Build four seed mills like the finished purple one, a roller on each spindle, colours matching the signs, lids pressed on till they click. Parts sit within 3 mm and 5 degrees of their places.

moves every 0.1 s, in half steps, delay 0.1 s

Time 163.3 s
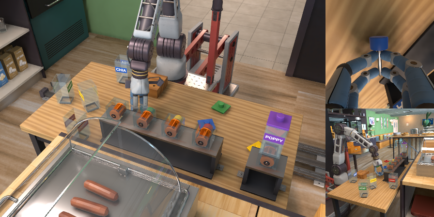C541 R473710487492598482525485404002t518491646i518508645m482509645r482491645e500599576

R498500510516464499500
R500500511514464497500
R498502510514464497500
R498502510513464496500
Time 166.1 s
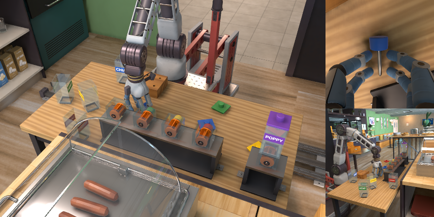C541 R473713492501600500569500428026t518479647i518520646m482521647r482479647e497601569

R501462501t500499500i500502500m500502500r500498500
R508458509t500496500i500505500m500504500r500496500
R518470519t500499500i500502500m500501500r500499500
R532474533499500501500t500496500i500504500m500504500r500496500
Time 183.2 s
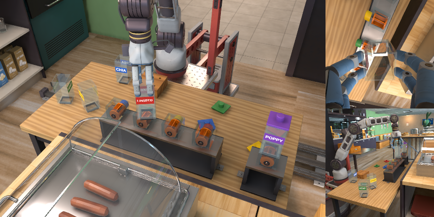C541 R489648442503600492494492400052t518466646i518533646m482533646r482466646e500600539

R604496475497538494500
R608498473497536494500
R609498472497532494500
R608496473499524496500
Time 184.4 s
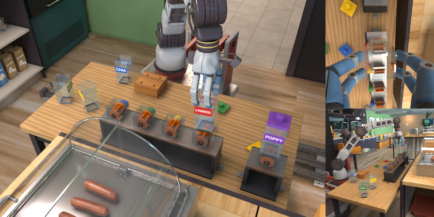C541 R529650432504599489459491409051t518466646i518533646m482533646r482466646e515607531

R499508501500502500500
R497516500
R499520501
R499514501
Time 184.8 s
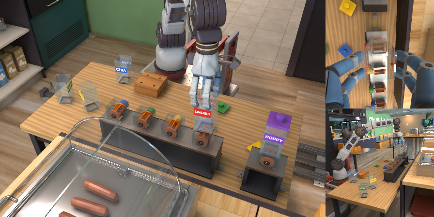C541 R529652432504599489459491409051t518466646i518533646m482533646r482466646e515606532

R498508507
R497502508
R497500508503500500500
R499500501506500500500
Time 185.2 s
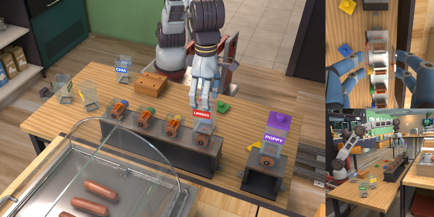C541 R528653433504599489459491409051t518466646i518533646m482533646r482466646e514605533

R502502493511500503500
R504504487514500506500
R507508485514500506500
R504506487511500506500
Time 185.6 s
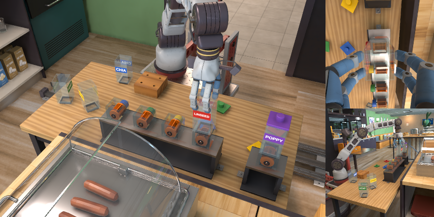C541 R529654432502600496459497409051t518466646i518533646m482533646r482466646e515610528

R503508489
R503508492
R501506496
hold
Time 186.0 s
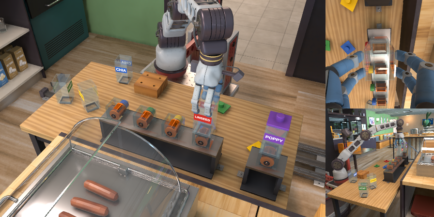C541 R529655430500600500459500409051t518466646i518533646m482533646r482466646e517617521

hold
Rt500517496i500475493m500475493r500525493
Rt500499500i500499500m500499500r500501500
Ri500501500m500501500r500500501
Rr500500501
Rt500500499r500501500
Rt500499500i500501500m500501500r500500499
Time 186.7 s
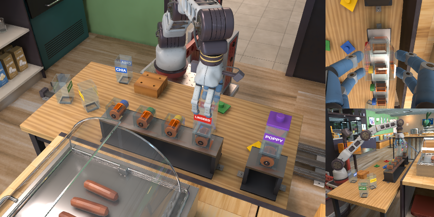C541 R529655430500600500459500409056t518464646i518535646m482536646r482464647e517617520

Rt500496500i500504500m500504500r500496499
Rt500495501i500506501m500506501r500495500
hold
Rt500499500i500502500m500502500
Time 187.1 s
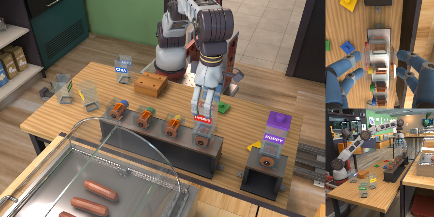C541 R529655430500600500459500409065t518459646i518540646m482540647r482460646e517617521

R500494500499500499500
R501482501493500498500
R500470503489500497500
R500460503484500498500
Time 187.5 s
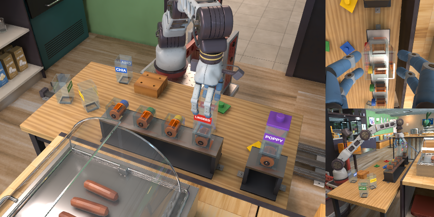C541 R529653430501600497459498409066t518459646i518540646m482541646r482459646e517616522

R499456501487500498500i500501500
R497446503
R486458508t500499500m500501500
R469480519500502500500
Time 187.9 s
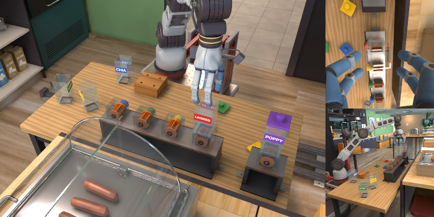C541 R529644430502599490459492409066t518459646i518541646m482541646r482459646e516612526

R447504537500504500500t500498500i500502500m500502500r500498500
R429522550501508499500
R413530560501512499500t500498500i500502500m500502500r500498500
R407534562503514500500
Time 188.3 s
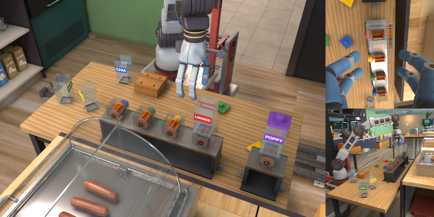C541 R517645438502600490455492411069t518457646i518542646m482542646r482458646e511604535

R407534565503516500500t500498500i500502500m500502500r500498500
R409536564504518499500
R407534562504518499500m500502500
R407534562506518500500
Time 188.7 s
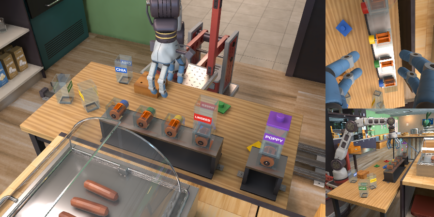C541 R499652451502600492445495417073t518456646i518544646m482544646r482456646e504594549

R407532562504518501500
R409534564503518500500
R407534562503518500500
R407534562503518500500
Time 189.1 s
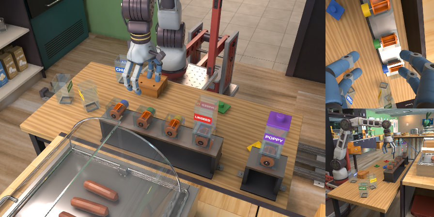C541 R480659464502600494435497424073t518455646i518544646m482545646r482456646e499590559

R407534562504518501500
R409534564504518501500
R407534562504518501500
R406534564504518501500
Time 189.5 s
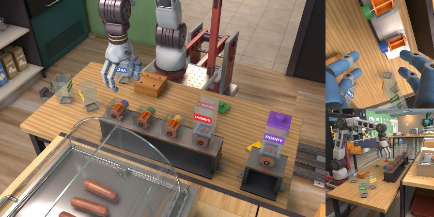C541 R461666476501600496426498433073t518455646i518544646m482545646r482456646e494587566

R406534564504518501500
R407534562503516500500
R407534562503514500500
R407534562503512500500
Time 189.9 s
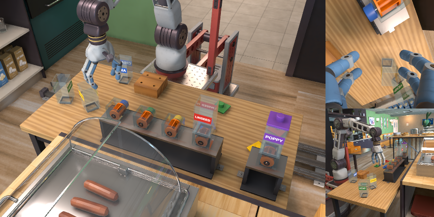C541 R442673489501600498418500442073t518455646i518544646m482545646r482456646e489587569

R414532558504510501500
R427528551
R449526536501502501500
R471526519
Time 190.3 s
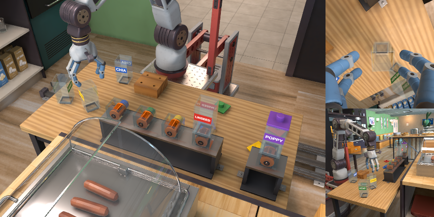C541 R426679501501600500415501447073t518455646i518544646m482545646r482456646e483588571

R490522507
hold
hold
hold
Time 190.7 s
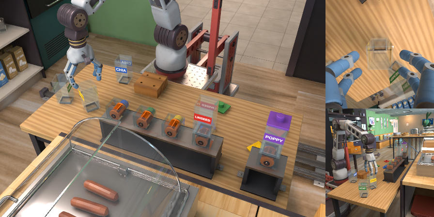C541 R423683502501600500415501447073t518455646i518544646m482545646r482456646e481588570

R500516497t500501500i500499500m500498500r500501500
R500532497t500502500i500498500r500502500
R500542500t500503500i500496500m500496500r500504500
R500538500t500510500i500486499m500486499r500514499
R500530500t500503500i500497500m500497500r500503500
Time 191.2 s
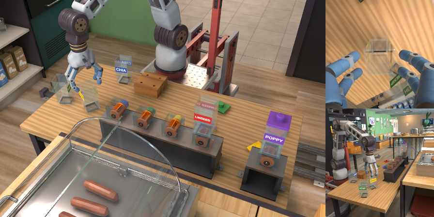C541 R423688502501600500415500447070t518457646i518543646m482543646r482457646e480589569

R500518500t500504500i500497500m500497500r500503500
R500506500t500504501i500500501
Ri500500501r500500501
Rt500505500
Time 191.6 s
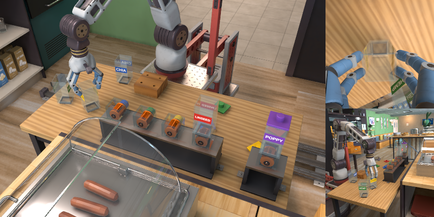C541 R423692502501600500415501447058t518463646i518537646m482537646r482463646e479590568

Rt500511497i500482496m500482497r500517497
Rt500523493i500463488m500464489r500536489
R500496500t500533488i500451479m500453480r500546480
R500472500i500453480
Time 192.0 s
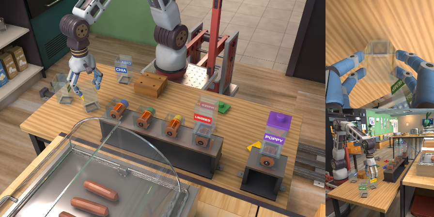C541 R423692502501600500415500447053t518467646i518535646m482534646r482466646e479590568

R500442500t500532488i500454480m500455481
R504412499m500456482
R511398497500498500500i500455481r500544481
R535404491499494499500
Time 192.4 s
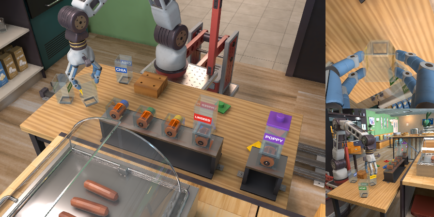C541 R423682502501600500415500447051t518467646i518534646m482534646r482467646e481588570

R564426483499490499500
R588450476497486500500
R602462470497482500500
R607470466496480499500
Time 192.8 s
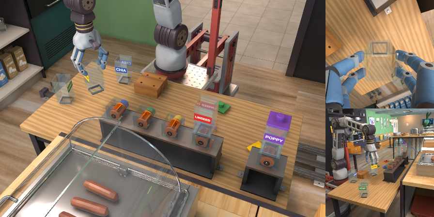C541 R435666499501600499419500442051t518467646i518534646m482534646r482467646e489585575

R607470463496480499500
R604470458496480499500
R600470451496480499500
R597470442494480497500
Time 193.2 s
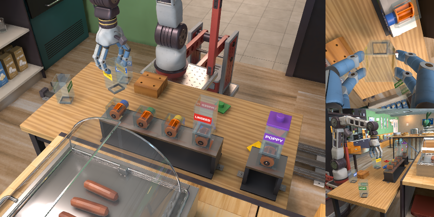C541 R456660491501600496428498431051t518467646i518534646m482534646r482467646e496584578

R593470438494480497500
R589470431496478499500
R583472425496478499500
R579472421496480499500
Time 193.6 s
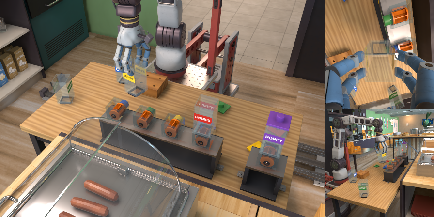C541 R477653477502600493440496420051t518467646i518534646m482534646r482467646e500585572

R573472415494480500500
R571472412494480500500
R568474409494482500500
R565476412496484499500
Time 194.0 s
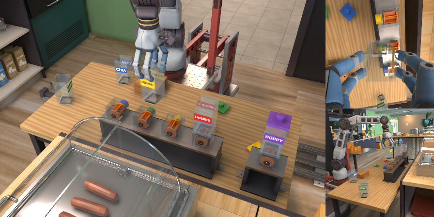C541 R492647459504599491452494413051t518467646i518534646m482534646r482467646e502590558

R561478416496488499500
R548490434497492500500
R532506455
R514524478
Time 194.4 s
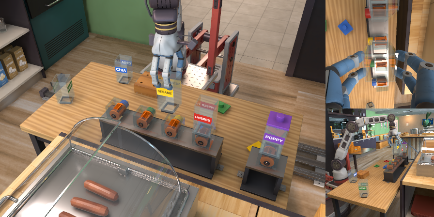C541 R503644445505599489458492410051t518467646i518534646m482534646r482467646e504596546

R506532492
R500524500
hold
hold
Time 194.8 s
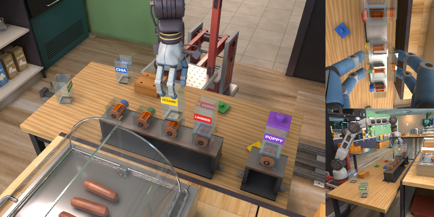C541 R505649442504599489459492409051t518467646i518534646m482534646r482467646e505597544

R500500500
hold
R500508500
R499520501501500499500
R499524501
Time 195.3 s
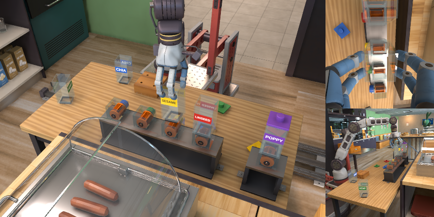C541 R505650442505599489458492409051t518467646i518534646m482534646r482467646e505597544

R499520501
R499510504
R496504507
R497502508
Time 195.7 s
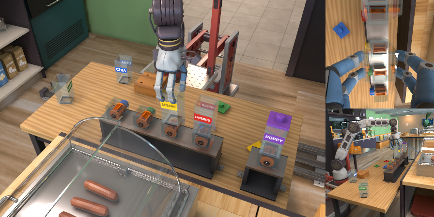C541 R505654443505599489458492409051t518467646i518534646m482534646r482467646e504597544

R497502506503500500500
R501500499508498503500
R504502490513500504500
R506506486514500506500
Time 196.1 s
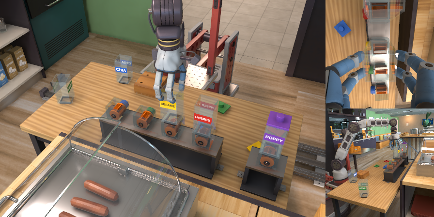C541 R504654444504600493459495409051t518467646i518534646m482534646r482467646e504597544

R504506487514500506500
R503506489510500504500
R504508490
R503508494
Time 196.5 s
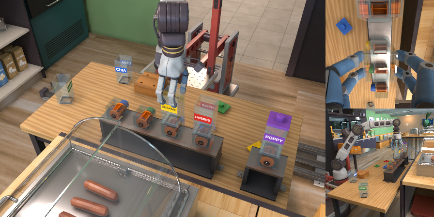C541 R505655441501600500459501409051t518467646i518534646m482534646r482467646e505602536

hold
R500504497
hold
hold
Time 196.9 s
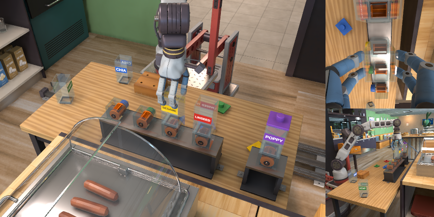C541 R506656441501600501459501409051t519467646i518534646m482534646r482467646e506603535

Rt500524492i500464487m500465488r500535488
Rt500508498i500487498m500487498r500513498
Rt500499500i500500501m500500501r500500501
Ri500501500m500501500r500500501
Rr500501500
Rt500501500i500501500m500501500r500501500
Rt500498500i500502500m500502500r500498499
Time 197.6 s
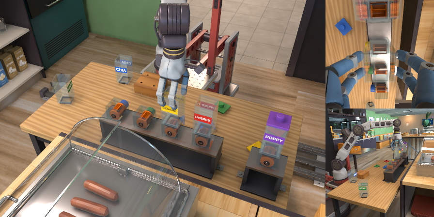C541 R506656441501600501459501409056t519464646i518536646m482536646r482464647e506603534

Rt500494500i500505500m500506500r500495499
Rt500494500i500505500m500505500r500494499
Rt500496500i500503500m500503500r500496500
R500494500t500499500r500499500
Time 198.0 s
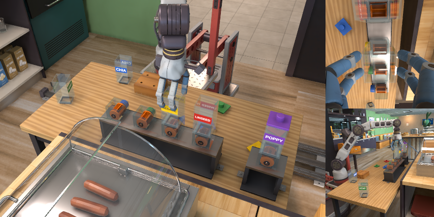C541 R505656440501600501459501409066t519459646i518541646m482541646r482459646e506603534

R500472500
R499444501
R497430506
R494434514t500499500i500501500m500501500r500499500
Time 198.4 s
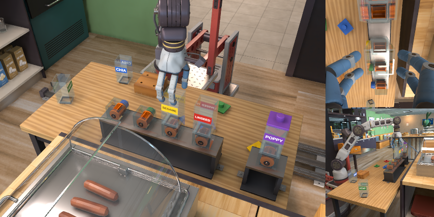C541 R505649441501600500459501409067t519459646i518541646m482541646r482459646e506604534

R485464534
R472494558i500502500m500502500
R462520581500498500500t500499500r500499500
R455532594500496500500i500502500m500502500r500498500
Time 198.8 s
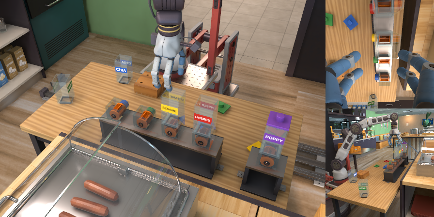C541 R501643449501600500459501409069t519458646i518542646m482542646r482458646e505600539

R453536601500496500500t500498500i500502500m500502500
R452538603500496500500
R452536603500494500500t500498500i500502500m500502500r500498500
R452538603
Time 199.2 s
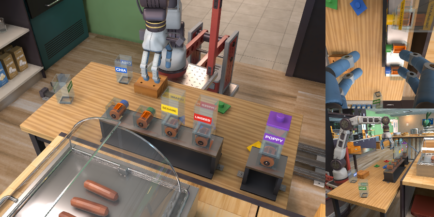C541 R492651469501600500462500408072t519456646i518544646m482544646r482457646e502588561

R452536603501496501500
R452536603501496501500
R450536601501494501500
R452538600
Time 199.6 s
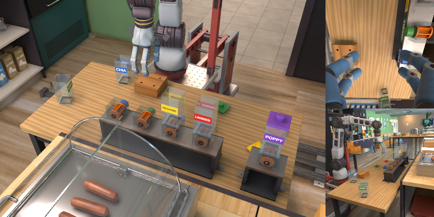C541 R482658490501600500465500406074t519455646i518545646m482545646r482455646e502583580

R453538601500496500500
R453536601500496500500
R452536603501494501500
R452536600501494501500
